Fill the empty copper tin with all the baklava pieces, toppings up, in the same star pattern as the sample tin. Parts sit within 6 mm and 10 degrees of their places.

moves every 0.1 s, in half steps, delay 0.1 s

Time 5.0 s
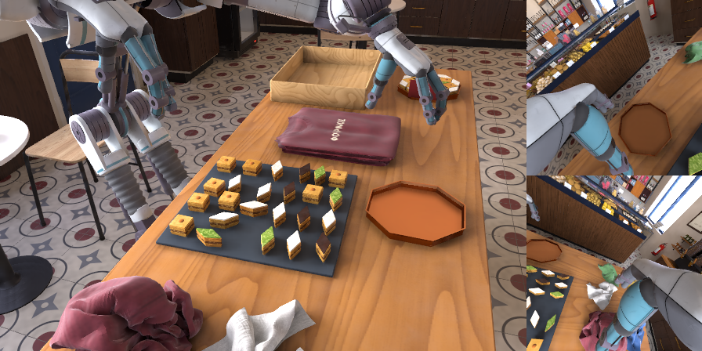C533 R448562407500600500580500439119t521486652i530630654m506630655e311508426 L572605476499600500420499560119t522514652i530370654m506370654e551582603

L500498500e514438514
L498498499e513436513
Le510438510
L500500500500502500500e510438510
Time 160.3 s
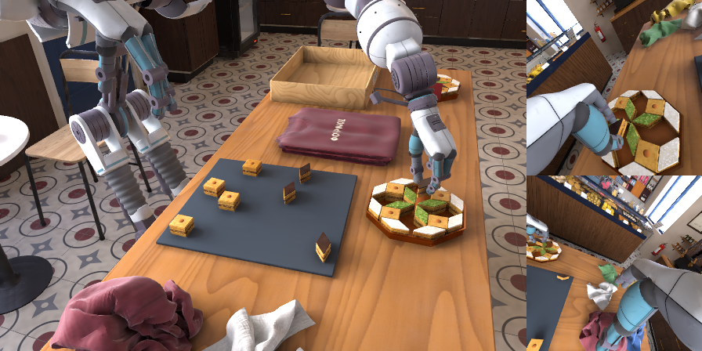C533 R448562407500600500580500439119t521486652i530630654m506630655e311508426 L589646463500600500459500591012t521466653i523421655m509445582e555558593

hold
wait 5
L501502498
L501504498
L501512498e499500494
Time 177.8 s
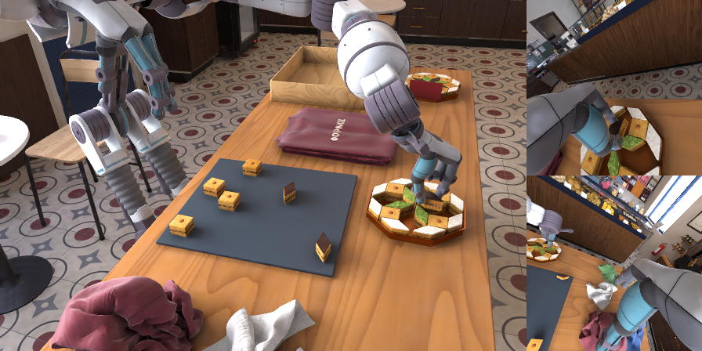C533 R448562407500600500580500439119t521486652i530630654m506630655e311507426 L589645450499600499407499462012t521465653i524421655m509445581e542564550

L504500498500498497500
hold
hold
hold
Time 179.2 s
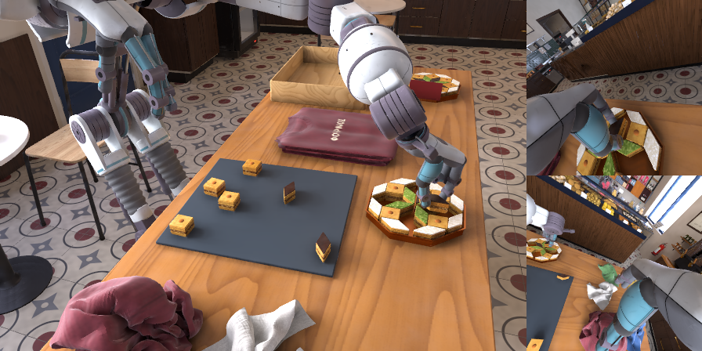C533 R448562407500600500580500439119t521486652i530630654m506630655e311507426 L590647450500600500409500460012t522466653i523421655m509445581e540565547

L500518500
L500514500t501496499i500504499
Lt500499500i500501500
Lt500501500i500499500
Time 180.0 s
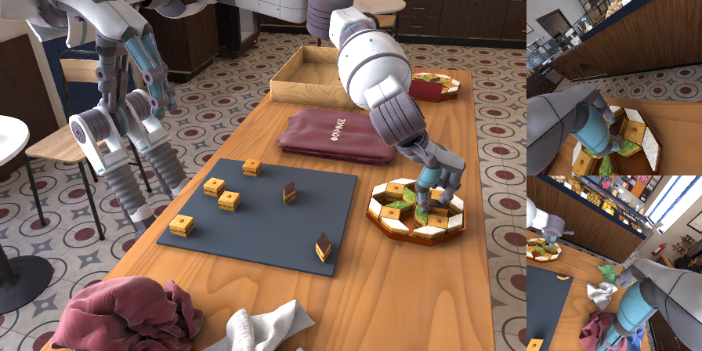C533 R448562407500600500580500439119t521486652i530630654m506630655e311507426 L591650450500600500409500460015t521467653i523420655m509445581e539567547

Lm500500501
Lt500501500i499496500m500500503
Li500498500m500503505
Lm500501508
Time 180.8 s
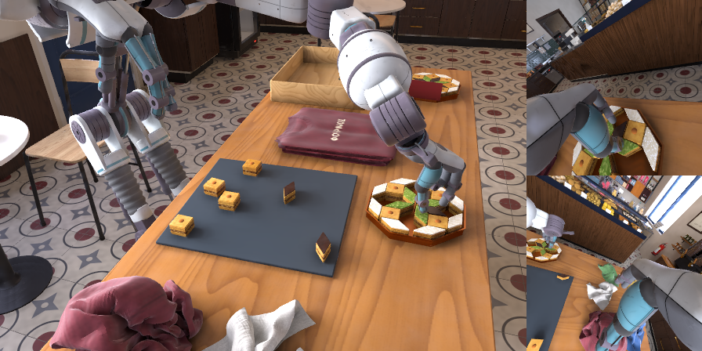C533 R448562407500600500580500439119t521486652i530630654m506630655e311507426 L591650450500600500409500460018t521469653i523415655m509446590e539567547

L500498500m500499502
L500488500m500499502
L496478499t500501500i500499500
L481474492500506500500t500502500i500498500
L460478483500516500500e508480506
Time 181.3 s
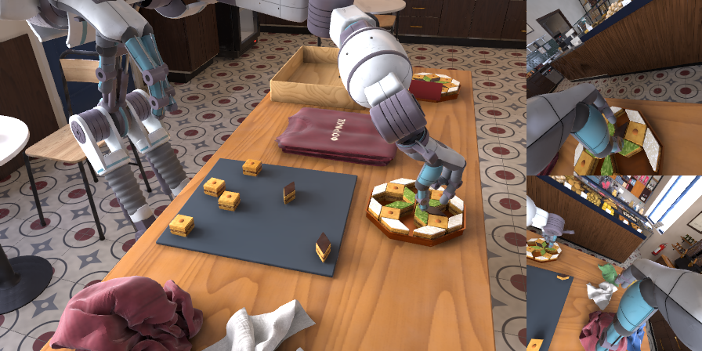C533 R448562407500600500580500439119t521486652i530630654m506630655e311507426 L591648450500600500409500460018t521469653i523415655m509446593e540566548

L438482476500526500500e510478510
L421484470500530500500e508482509
L411488464500532500500e503488505
L406492461499534502500e500490497
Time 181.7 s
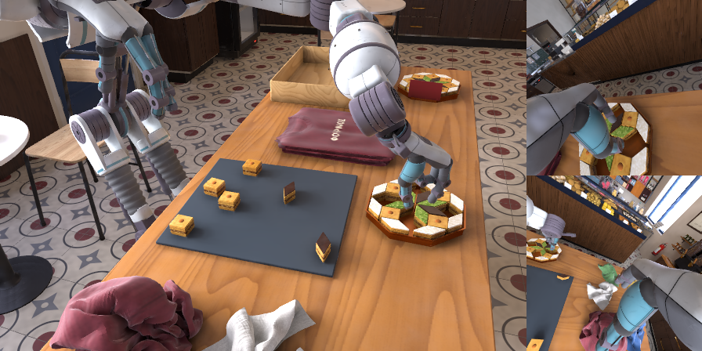C533 R448562407500600500580500439119t521486652i530630654m506630655e311508426 L579644446500600500403500474021t521471653i523413655m509445593e542563549

L405496462499534502500e498492493
L403498464500534500500e495494491
L403500464502534501500e493498487
L402500463500534503500e491498483
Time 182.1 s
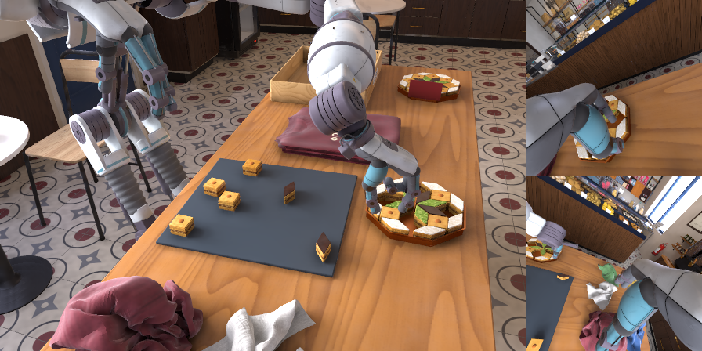C533 R448562407500600500580500439119t521486652i530630654m506630655e311507426 L560643438501600500400501498021t521471653i523413655m509445593e541561548

L403504464499532502500e489500481
L406504463499534502500e489498481
L411508464500534500500e488502480
L418512468500532500500e488506480
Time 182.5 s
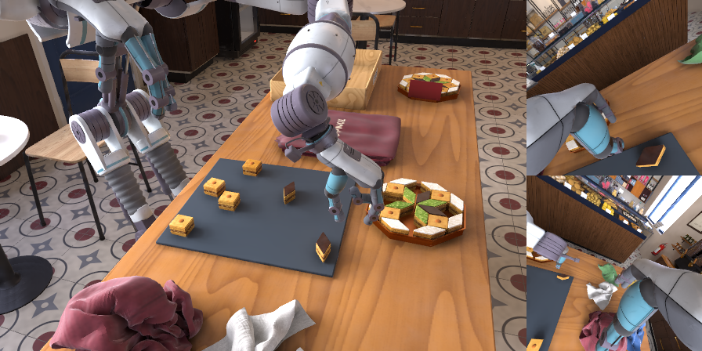C533 R448562407500600500580500439119t521486652i530630654m506630655e311507426 L540643430500600500402500522021t521471653i523413655m509445593e539560544

L438514476499526502500e492506488
L458512485499520502500
L476510491499512502500
L488506496499506502500
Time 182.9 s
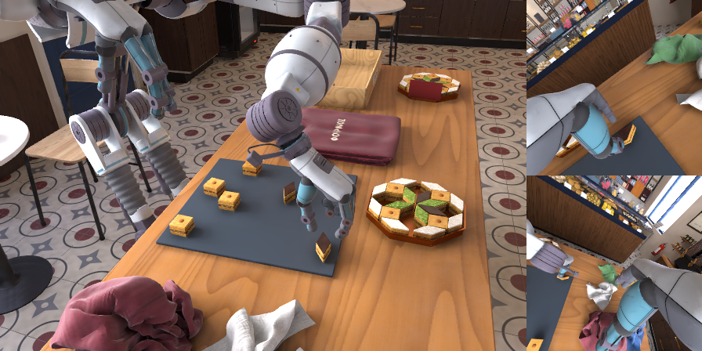C533 R448562407500600500580500439119t521486652i530630654m506630655e311507426 L527646425500600500408500540021t521471653i523413655m509445593e537561541

hold
L500500500
hold
hold
hold
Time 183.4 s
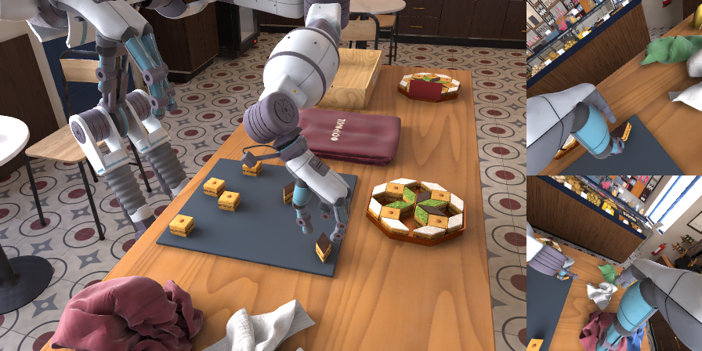C533 R448562407500600500580500439119t521486652i530630654m506630655e311508426 L525647424500600500409500542021t521471653i523413655m509445593e537562541

L501514498501504498500
L505528497501508498500
L504538498
L503532500t500497500i500503500
L498524499t500494500i500506500
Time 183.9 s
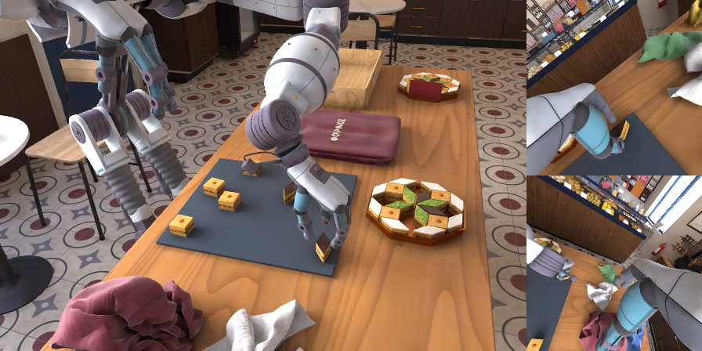C533 R448562407500600500580500439119t521486652i530630654m506630655e311508426 L526651424500600501411500546021t521471653i523413655m509445593e536564541

L500514500500500500500e498502496
L500506500t500495500i500506500
Lt500496500i501506500
Lt500500499i500502499
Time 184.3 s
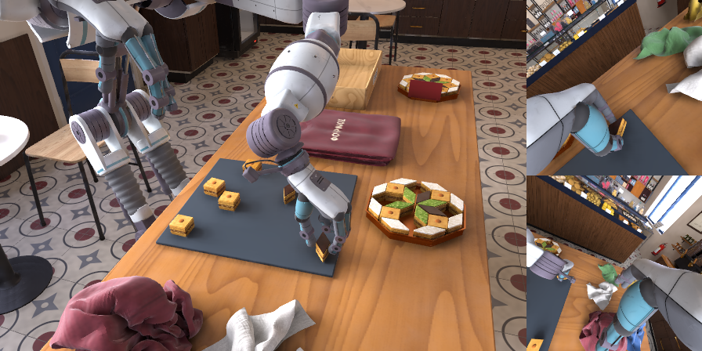C533 R448562407500600500580500439119t521486652i530630654m506630655e311508426 L526655424500600501411500546013t521466653i523419655m509445593e536566540

L500498500t501496499i501505499m500500498
L500486500t501494498i501506498m500501496
L500470500
L500452500m500500496
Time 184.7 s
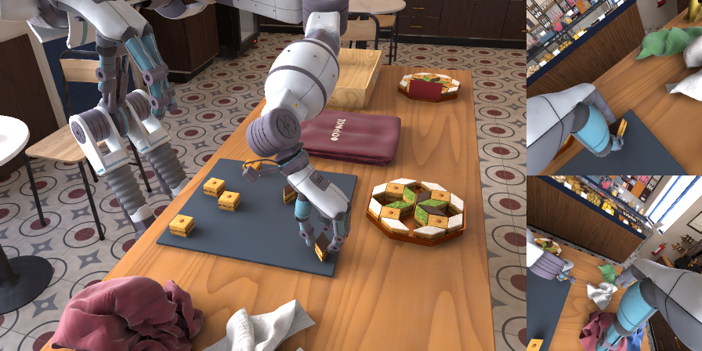C533 R448562407500600500580500439119t521486652i530630654m506630655e311508426 L526654424500600501411500546012t521466653i523421655m509445591e536566540

L503446502500498500500m500500496e508468506
L520454513500490500500m500500496e510470510
L537474527500482500500m500500496e513482518
L557488543502470501500e516494525
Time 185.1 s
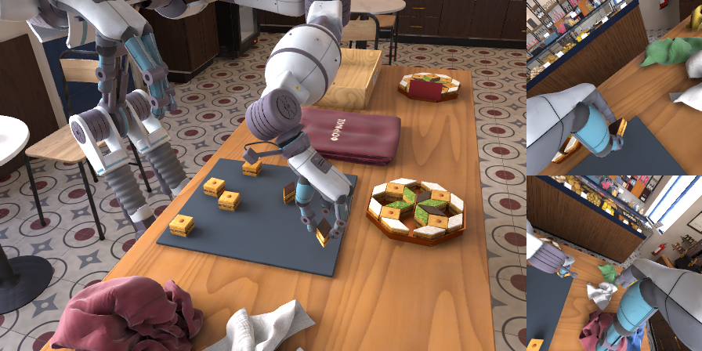C533 R448562407500600500580500439119t521486652i530630654m506630655e311508426 L527644425500600500410500543011t522465653i523421655m509446586e538560542

L572490555502464501500m500500496e519496533
L582492561500460500500e521496537
L586498566500460500500e522500540
L586500566501460498500e518502538
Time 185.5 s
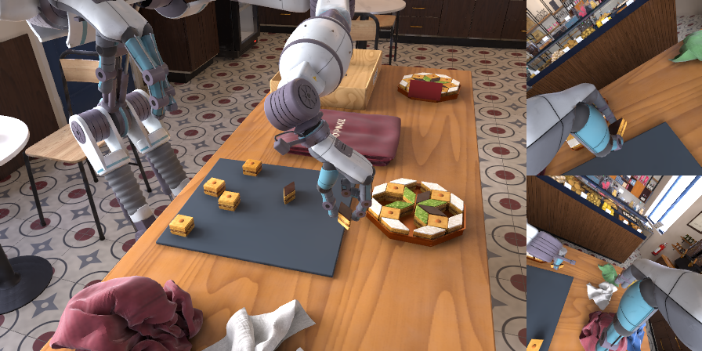C533 R448562407500600500580500439119t521486652i530630654m506630655e311508426 L541642435500600500402500521011t522465653i523421655m509446582e542559549

L587500564501460498500e517502537
L586506566503460500500e515504532
L586506566502458501500e515506532
L582508561500458500500e510508526
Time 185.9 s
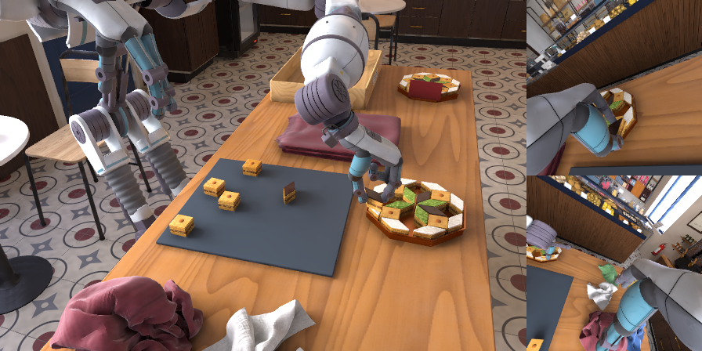C533 R448562407500600500580500439119t521486652i530630654m506630655e311508426 L558642449500600500400500493011t522465653i523421655m509446581e545560557

L573512556501462498500e507512521
L556514542501468498500e502512510
L537514530501476498500e500512503
L520508513501486498500
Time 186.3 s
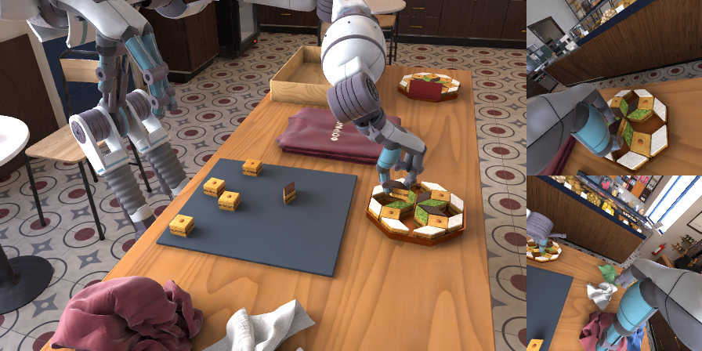C533 R448562407500600500580500439119t521486652i530630654m506630655e311508426 L573645460499600500406500466011t522465653i523421655m509446581e547562562

L511502506501492498500
L503502502
hold
hold
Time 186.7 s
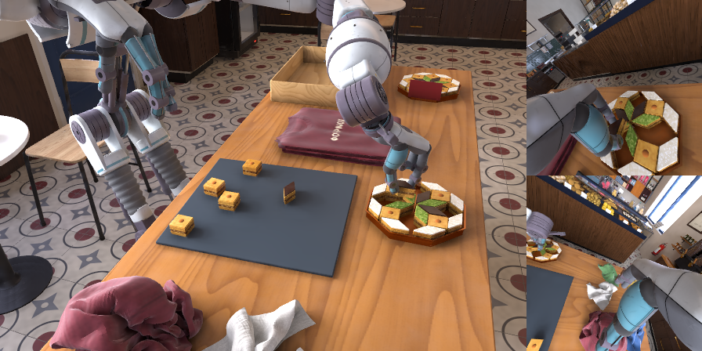C533 R448562407500600500580500439119t521486652i530630654m506630655e311507426 L576646462500600500409500459011t522465653i523421655m509446581e547563562

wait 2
L499506502
L498512503499500502500
L498518503
L499518502
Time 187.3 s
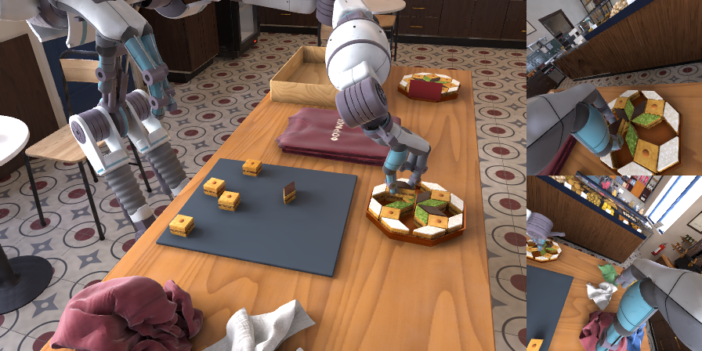C533 R448562407500600500580500439119t521486652i530630654m506630655e311507426 L576646463500600501409500460011t522465653i523421655m509446581e547564562

L500516500
L500512500t501496499i501504499m500499500
L500506500t500499500i500501500
Lt500501500i500499500m500501500
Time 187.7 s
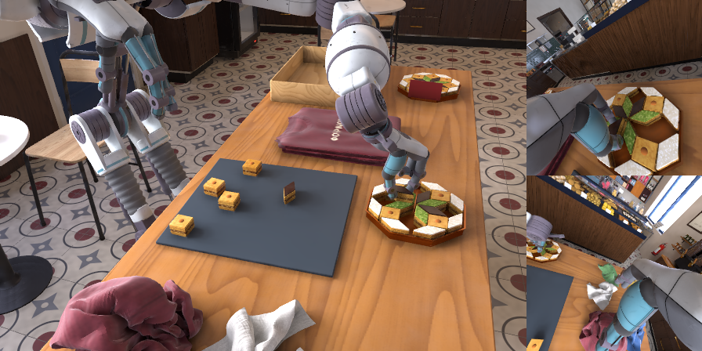C533 R448562407500600500580500439119t521486652i530630654m506630655e311508426 L575650463499600500409499460011t522465653i523421655m509446581e547566562

Lm500501500
Lt500501500i500499500
Lt500501500i500499500
Lt500503500i499497500
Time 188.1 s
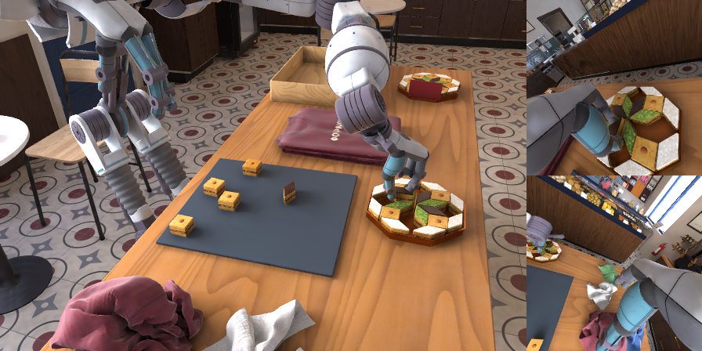C533 R448562407500600500580500439119t521486652i530630654m506630655e311507426 L575650463499600500409500460014t521467653i523419655m509446581e547566562

Lm500500501
Lt500502500i499497500m500500506
Lm500500508
Lm500500504
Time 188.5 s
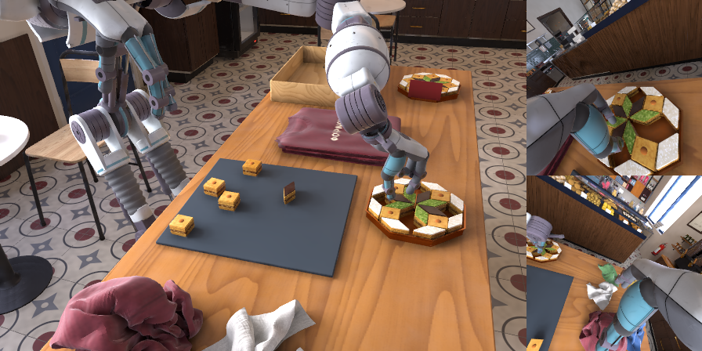C533 R448562407500600500580500439119t521486652i530630654m506630655e311507426 L575650463499600500409500460018t521469653i523416655m509446583e547566562

Lm500500503
Lm500500503
hold
Lm500500503
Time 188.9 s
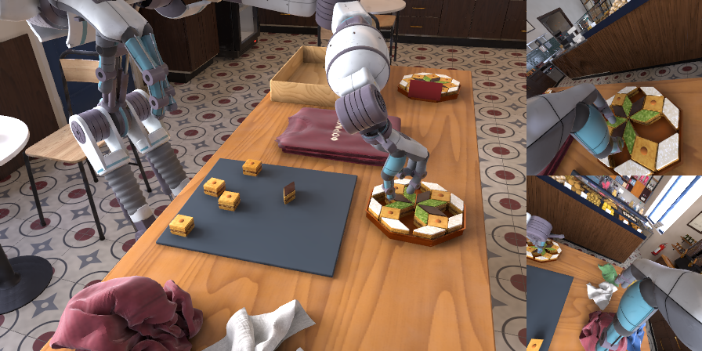C533 R448562407500600500580500439119t521486652i530630654m506630655e311507426 L575650463499600500409500460018t521469653i522415655m509447590e547566562

L500496500m499499502
L500482500m499499502
L500468500500502500500t500499501i500503500e505478507
L498470499500510500500t500496501i501506500e507476511
L496484499500518500500t500495500i501506500e509482517
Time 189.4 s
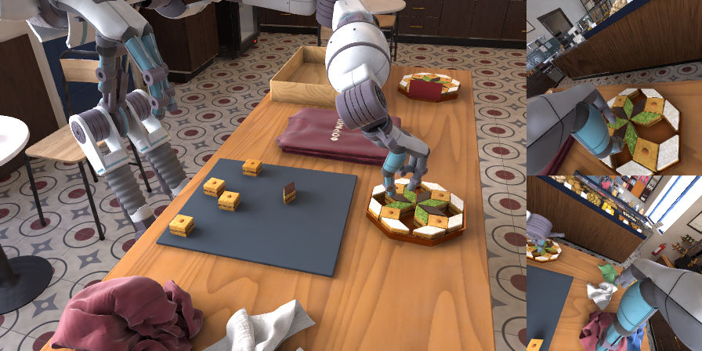C533 R448562407500600500580500439119t521486652i530630654m506630655e311508426 L575647463500600500408500460018t521469653i522415655m508446592e547564562

L494496501500528500500t500494500i501506500e512488527
L494496501500536500500t500494500i501506500
L494496501500540500500t500495500i500506500
L492498501500540500500t500495500i500506500
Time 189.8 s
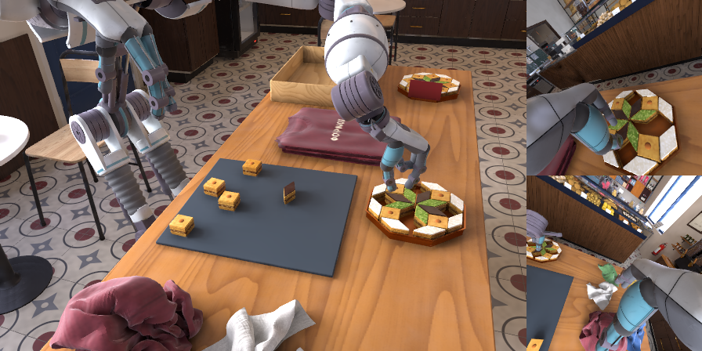C533 R448562407501600500580500439119t521486652i530630654m506630655e311508426 L574645463500600500403500477009t521463654i524423655m508446593e549561567

L492500501497540500500t500495500i501506500
L490498500497540500500t500495500i501506500e512486540
L492500501500538500500t500494500i501506500
L492498501500538500500t500494500i501505500
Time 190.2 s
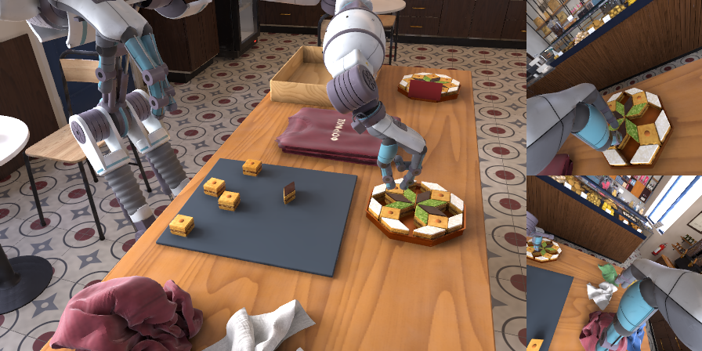C533 R448562407500600500580500439119t521486652i530630654m506630655e311508426 L573645463500600500400500506000t522457654i525430655m508446593e552559575

L492502501499540502500t500494500
L492500501499540502500i500502499
L492498501499540502500t500495498i500506498m500500499e508488535
L492500501500538500500t500494498m501500497
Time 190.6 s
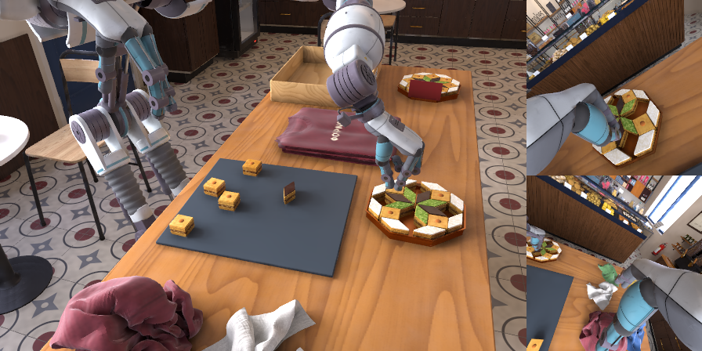C533 R448562407500600500580500439119t521486652i530630654m506630655e311507426 L571645463500600500406500533000t522452654i525434656m508446593e553558582

L492500501500538500500t500496499i501505499m501500496
L490502500499540502500t500496499m500500496
L492502501499540502500m500500496
L492502501499540502500t500497499i500503499m500500498e504490527
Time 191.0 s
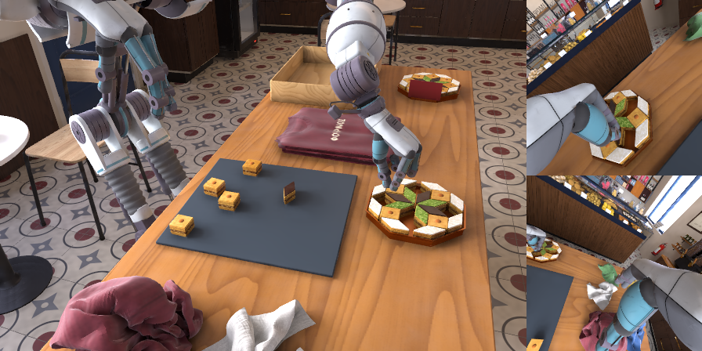C533 R448562407501600500580500439119t521486652i530630654m506630655e311508426 L569645463500600500418500558000t521451654i525435655m509445589e554556588

L493504502500538500500i500502499m500500501
L494502501500538500500i500503499m500500503
L494504501499532502500t501496499i501504499m500500501
L497502500499524502500m500500499
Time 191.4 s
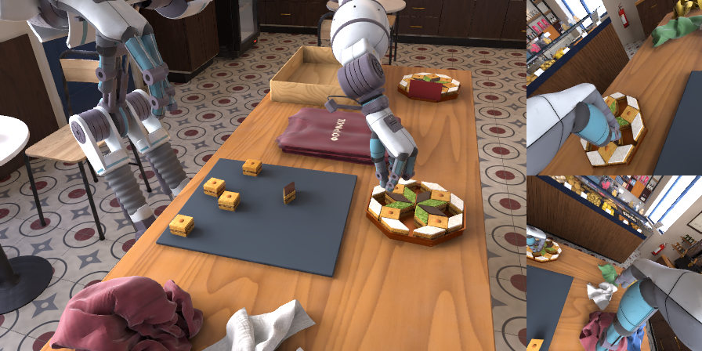C533 R448562407500600500580500439119t521486652i530630654m506630655e311508426 L567645463500600500437500578000t521451654i525434655m509446588e555554592

L499502502499514502500m500500497
L500500500t500498499i500502499m500500499
L500502500500502500500t500498499m500500501
Lt500498499i500501500m500500503
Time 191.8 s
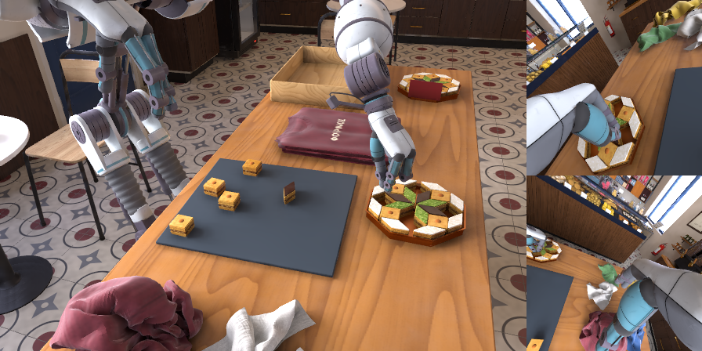C533 R448562407500600500580500439119t521486652i530630654m506630655e311508426 L567645463500600500447500585000t521452654i525435655m509445587e555554594

Lt500497499i500498500m500500503
Lm500500503
Li500499500
hold
Lm500500501
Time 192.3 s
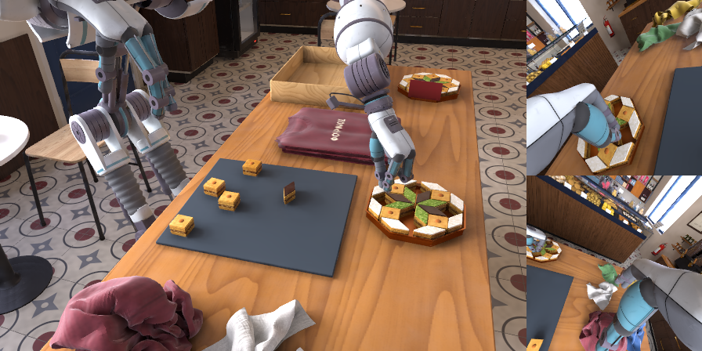C533 R448562407500600500580500439119t521486652i530630654m506630655e311508426 L567646463500600500447500585000t521453654i526437655m509446591e555554594

hold
Lt500497499
Li500498501
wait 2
Lt500496499i500501500m500500499
Lt500495498m500500498
Lm500500496
Lm500500496
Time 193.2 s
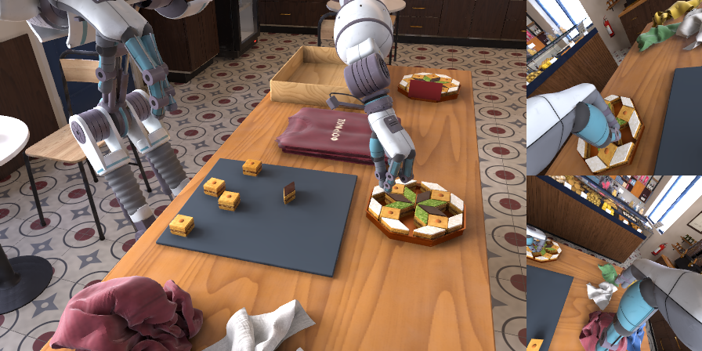C533 R448562407500600500580500439119t521486652i530630654m506630655e311508426 L567646463500600500447500585000t521452653i525435655m509446591e555554594

L502504497500496500500i501503499m500500497
L506514492500484500500m500500498e498506483
L506524492500478500500
L507526495500478500500m500500499
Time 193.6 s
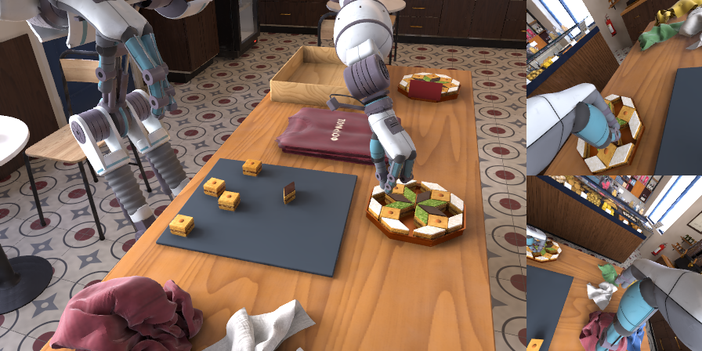C533 R448562407500600500580500439119t521486652i530630654m506630655e311508426 L567646463500600500445500584000t521451653i526435655m509446587e555555593

L504524498500484500500
L500520500500490500500
L499518502
L502510501500500500500i500502499
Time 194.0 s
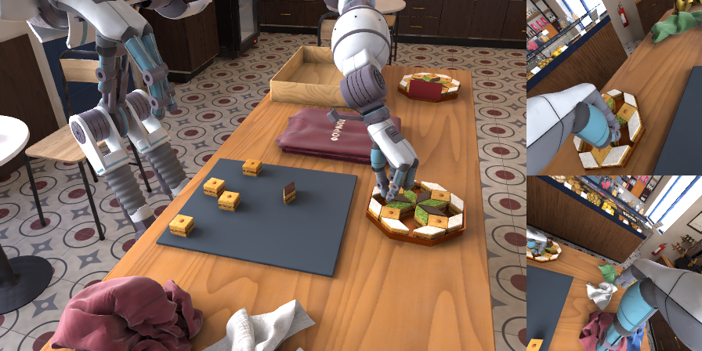C533 R448562407500600500580500439119t521486652i530630654m506630655e311508426 L568652462499600500434500575000t521451652i526435655m509446586e555559590

hold
L503502502
L506502502
L507500503
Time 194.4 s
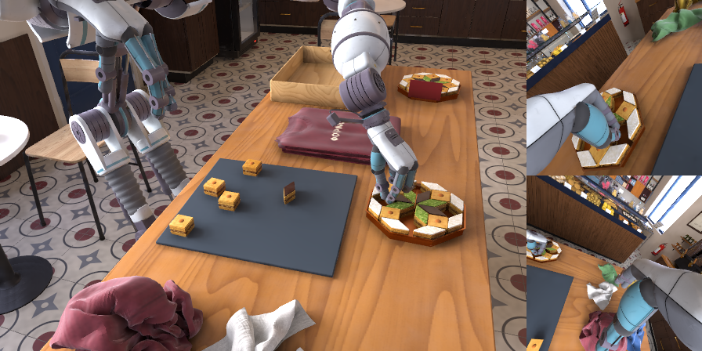C533 R448562407500600500580500439119t521486652i530630654m506630655e311508426 L568653462499600500434500575000t521451652i526434655m509446586e555559590

L507500503
L507500503
hold
L502500501t500496499i500504499m500500499
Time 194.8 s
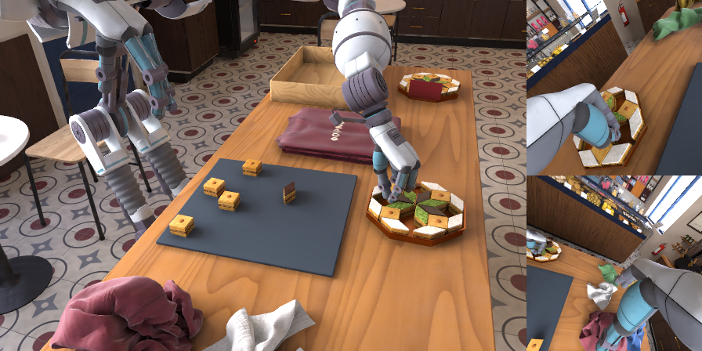C533 R448562407500600500580500439119t521486652i530630654m506630655e311508426 L570653463499600500434500575000t521451652i526434655m509446586e555560591

L500498500
L500496500
L498490499t501496500
L497480500e501484498
